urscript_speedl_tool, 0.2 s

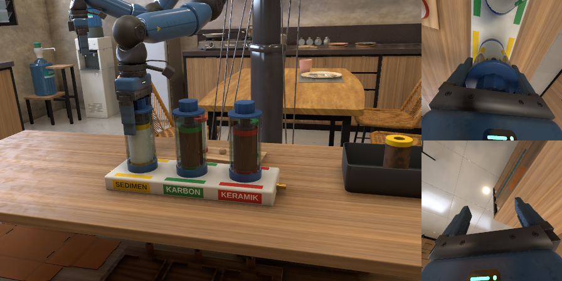R -502 116 1490, 0 100 0, 39 0 -92, 94. L -190 253 888, 0 100 0, -29 0 -96, 78. Base. Camera 409, -1 32 95, 100 4 0

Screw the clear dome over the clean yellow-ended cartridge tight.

speedl(in_tool([0.000, 0.000, 0.000, 0.00, 0.00, 0.00]), a=5) # right
rq_move(0) # right
speedl(in_tool([0.000, 0.000, 0.000, 0.01, 0.00, 2.03]), a=5) # left
rq_move(69) # left
set_base([0.000, 0.000, 0.00])
